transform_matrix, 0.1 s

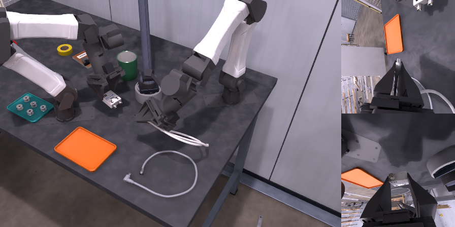R 50 -151 72, 36 26 -90, -60 80 -2, 44. L 218 -57 108, 13 -74 -66, -26 62 -74, 12. Camera 954 -91 844, -70 13 -70, 16 99 2
right matrix: -0.709 -0.604 0.364 0.050 -0.546 0.797 0.258 -0.151 -0.446 -0.015 -0.895 0.072; gripper: 0.044
left matrix: -0.956 -0.264 0.131 0.218 -0.272 0.617 -0.739 -0.057 0.115 -0.741 -0.661 0.108; gripper: 0.012

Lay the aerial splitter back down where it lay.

right matrix: -0.697 -0.621 0.359 0.051 -0.563 0.784 0.263 -0.150 -0.445 -0.019 -0.895 0.071; gripper: 0.034
left matrix: -0.956 -0.265 0.129 0.218 -0.271 0.617 -0.739 -0.057 0.116 -0.741 -0.661 0.108; gripper: 0.001
